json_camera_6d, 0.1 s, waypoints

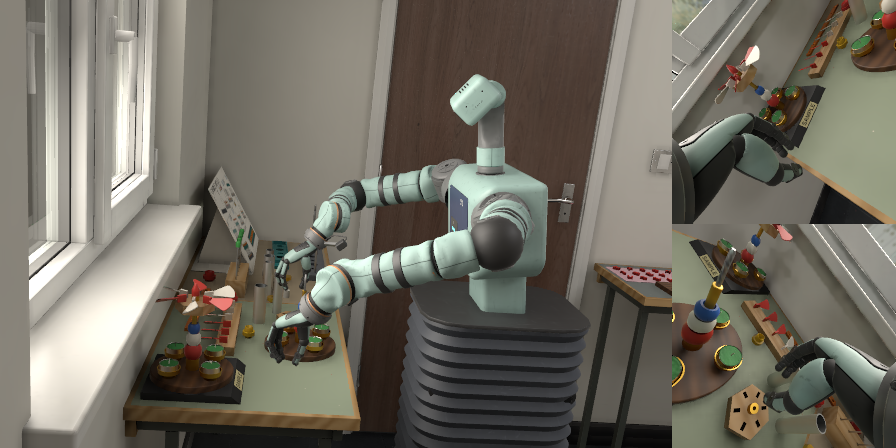R -108 155 1778, -9 97 24, -95 -1 -32, 30, tips 13 18 104, 20 60 105, 6 61 105. L -93 259 1356, -9 97 23, 92 17 -34, 19, tips 13 -24 105, 20 -55 105, 5 -55 105. Base. Camera 689, 9 -97 -23
{"right": {"position": [-0.108, 0.155, 1.778], "rotation": [0.312, 0.253, -0.916, -0.946, -0.007, -0.324], "gripper": 0.030, "thumb": [0.013, 0.018, 0.104], "index": [0.020, 0.060, 0.105], "middle": [0.006, 0.061, 0.105]}, "left": {"position": [-0.093, 0.259, 1.356], "rotation": [0.369, -0.180, 0.912, 0.925, 0.170, -0.341], "gripper": 0.019, "thumb": [0.013, -0.024, 0.105], "index": [0.020, -0.055, 0.105], "middle": [0.005, -0.055, 0.105]}, "base": [0.000, 0.000, 0.000]}

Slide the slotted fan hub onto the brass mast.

{"right": {"position": [-0.113, 0.197, 1.813], "rotation": [0.325, 0.252, -0.911, -0.942, -0.004, -0.337], "gripper": 0.029, "thumb": [0.012, 0.018, 0.104], "index": [0.020, 0.060, 0.105], "middle": [0.005, 0.061, 0.106]}, "left": {"position": [-0.093, 0.259, 1.355], "rotation": [0.374, -0.180, 0.910, 0.923, 0.171, -0.346], "gripper": 0.019, "thumb": [0.013, -0.024, 0.105], "index": [0.020, -0.055, 0.106], "middle": [0.005, -0.055, 0.105]}, "base": [0.000, 0.000, 0.001]}
